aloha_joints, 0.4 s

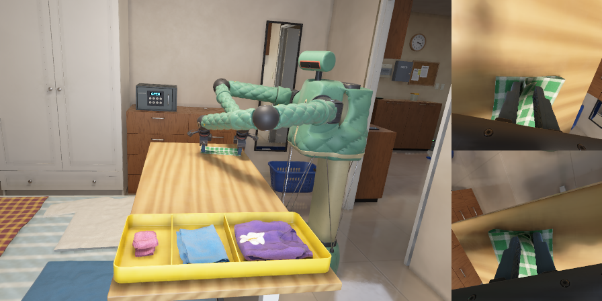R joints 98 10 -110 115 -82 98 -72, 533 62 22, -5 -48 -87, 7 87 -49, 20. L joints 92 38 -104 104 105 -52 -127, 750 18 22, -5 -48 -88, -9 -87 48, 20. Torso joints 612. Base. Camera 916 1843 546, -16 -95 -28, -99 15 7
[1.601, 0.659, -1.818, 1.814, 1.832, -0.915, -2.217, 0.18, 1.702, 0.180, -1.916, 2.003, -1.430, 1.708, -1.265, 0.18, 0.612, 0.000, 0.000, 0.000]

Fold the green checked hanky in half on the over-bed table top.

[1.593, 0.675, -1.798, 1.817, 1.832, -0.934, -2.225, 0.18, 1.707, 0.168, -1.908, 1.992, -1.421, 1.712, -1.265, 0.18, 0.622, 0.000, 0.000, 0.000]
